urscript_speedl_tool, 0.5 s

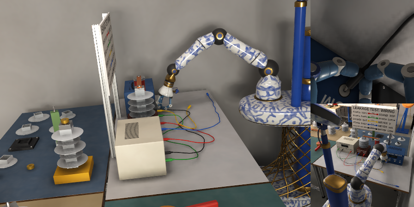R -35 760 1995, -37 93 -2, 18 5 -98, 7, tips 0 -14 133, 8 7 131, -5 8 130. Base. Camera 787, -3 34 94, 100 9 0

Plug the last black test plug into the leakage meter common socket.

speedl(in_tool([-0.007, -0.002, -0.022, 0.05, -0.21, 0.03]), a=5)
rq_move(255)
set_thumb([0.000, 0.000, 0.000])
set_index([0.000, 0.000, 0.000])
set_middle([0.000, 0.000, 0.000])
set_base([0.000, 0.000, 0.000])
